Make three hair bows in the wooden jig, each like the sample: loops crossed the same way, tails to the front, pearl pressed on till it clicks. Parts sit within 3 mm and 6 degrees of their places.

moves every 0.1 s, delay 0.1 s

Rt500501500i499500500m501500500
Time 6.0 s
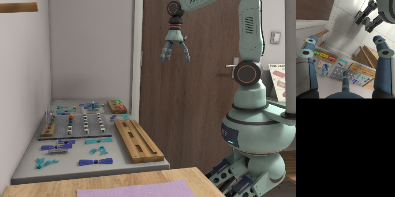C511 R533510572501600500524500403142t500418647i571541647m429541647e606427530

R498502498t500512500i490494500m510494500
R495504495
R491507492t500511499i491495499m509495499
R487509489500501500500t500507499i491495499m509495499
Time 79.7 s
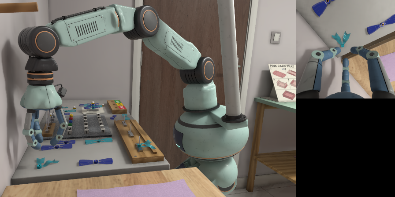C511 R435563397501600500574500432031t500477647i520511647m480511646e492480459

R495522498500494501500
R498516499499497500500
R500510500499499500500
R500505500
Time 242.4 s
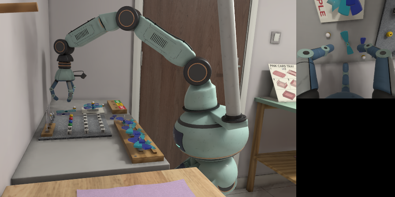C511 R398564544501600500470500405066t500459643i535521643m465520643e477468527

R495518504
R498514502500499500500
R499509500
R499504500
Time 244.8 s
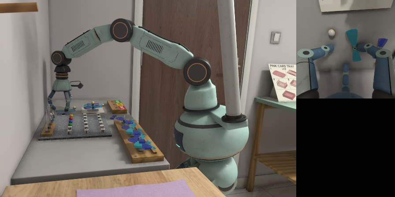C511 R394577549500600500472500404066t500459643i535521643m465520643e471479531

hold
R500497500
R501494500t500503497i495497493m505497493
R502493499500495500500t500509493i490494489m510494489
R503494497500489500500t500511490i490494491m510494491
R504496495500485500500t500510492i492495495m508495495
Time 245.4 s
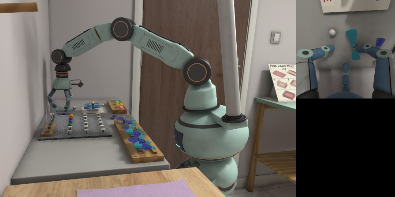C511 R394575549500600500474500403055t500463640i530517638m470517638e472478531

R505496495500482500500i498499499m502499499
R505497494500480500500i497498499m503498499
R505499494500479500500t500503500
R505500494500479500500t500499502i491495496m509495496
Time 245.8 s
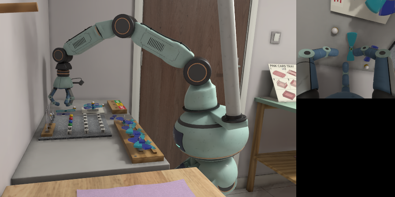C511 R396573547500600500500500400039t500473633i524514633m477514633e473474529

R505501494500479500500t500501500i499499500m501500500
R506502494501480500500t500501499
R505503495501482500500
R504504496500485500500m498501501
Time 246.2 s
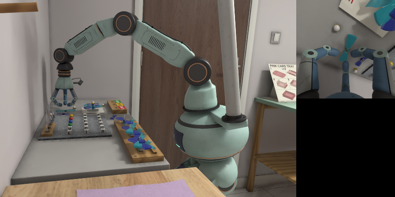C511 R398574544500600500531500405032t500474633i520511632m480512632e475472528

R503506497500489500500
R502506498500494500500
R501505499
R500503500
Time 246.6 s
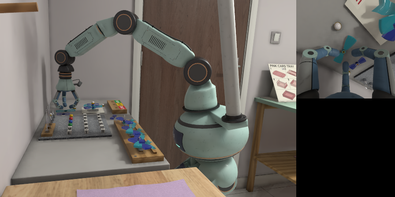C511 R400576543500600500547500412034t500475632i521512633m479513633e475471527

hold
hold
R500500500
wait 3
R500505499
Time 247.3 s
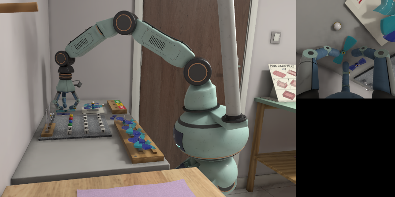C511 R400577543500600500547500412034t500475632i521512633m478513633e475472527

R500510499
R500510499
R500507500
R500504500
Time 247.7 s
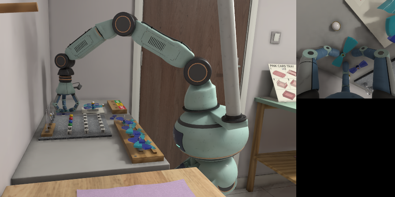C511 R400580542500600500547500412034t500475632i521512633m478513633e474473527

R500502500
Rt500505500i496498500m504497500
hold
Rt500505500i496498500
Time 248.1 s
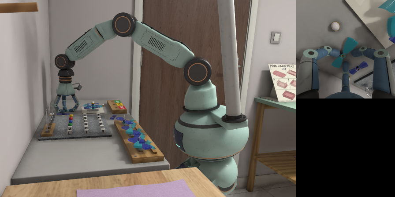C511 R400581542500600500547500412030t500477632i520511632m480512632e473474527

Rt500503500i496498500m504498500
Rt500503500i496498500m504498500
Rt500503500i496498500m504498500
Rt500498500i496498500m504498500
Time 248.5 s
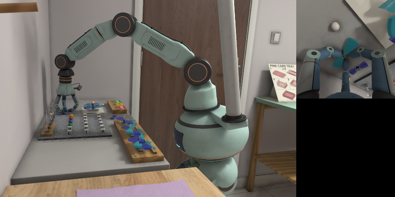C511 R400581542500600500547500412021t500481633i516509632m484509632e473474527

Rt500498500i496498500m504497500
Ri496497500m504497500
Ri496497500m504497500
Ri496497500m504498500
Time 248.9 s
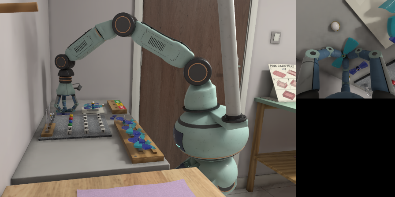C511 R400581542500600500547500412016t500480632i511507632m488507632e473474527

Ri496498500m504498500
Ri496498500m504498500
Ri496498500m504497500
Ri496497500m504497500
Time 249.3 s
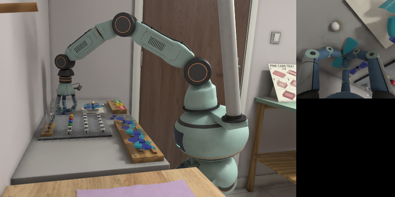C511 R400581542500600500547500412010t500479632i507505632m493505632e473474527

Rt500502499i499499499m501499499
hold
Rt500504499i498499498m502500498
hold
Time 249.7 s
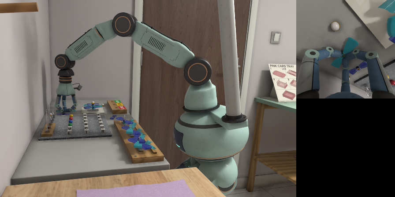C511 R400581542500600500547500412008t500481632i507504632m493504632e473473527

hold
R500499500
R500498500
R500495500
R500490500
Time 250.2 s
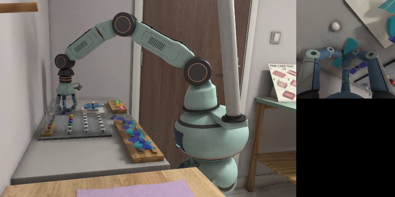C511 R400580542500600500547500412008t500481633i507505632m493504632e474473527

R501481499500498500500
R503474498500496500500
R505471497500495500500
R508472495500494499500
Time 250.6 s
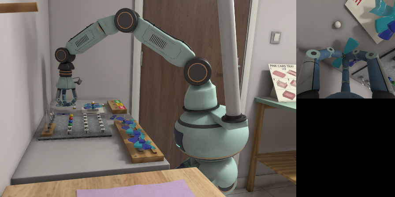C511 R401571542500600500550500414008t500481632i507505632m493504632e476469527

R510476492500494499500
R513481490500494500500
R516487488500494500500
R520492485500493500500
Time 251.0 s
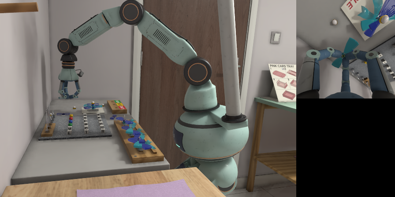C511 R406562538500600500558501419008t500481632i507505632m493504632e482461524

R525496481500491500500
R532499477499489499500
R540500470499485499500
R546500466500482500500
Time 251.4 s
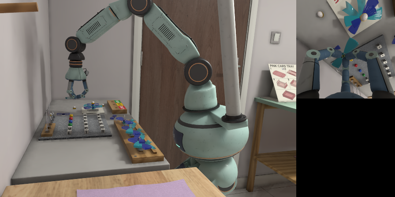C511 R418560530500600500570500428007t500481632i507505632m493504632e490452520

R550499463500480500500
R551499462500479499500
R551500462500479499500
R550501463500480499500
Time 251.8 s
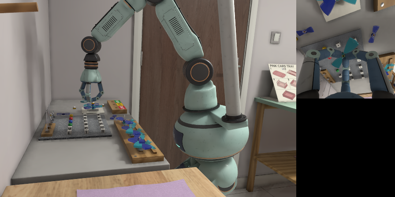C511 R440560514499600500588501452007t500481632i507505632m493504632e504440514

R551500463500481499500
R549500464500482499500
R546500465499484499500
R542500469499487499500
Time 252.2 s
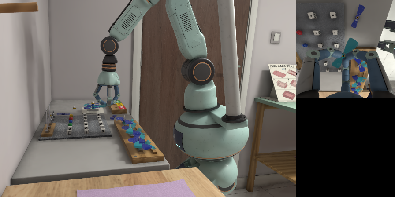C511 R462560499499600501598501479007t500481632i507505632m493504632e518433510

R535501474499491499500
R530502477499493499500
R523504482500495499500
R517507487500496499500
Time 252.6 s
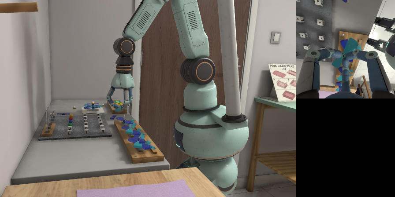C511 R478561489500600500600500492007t500481632i507505632m493504632e527430510

R509508493
R503506497
R500504499
hold
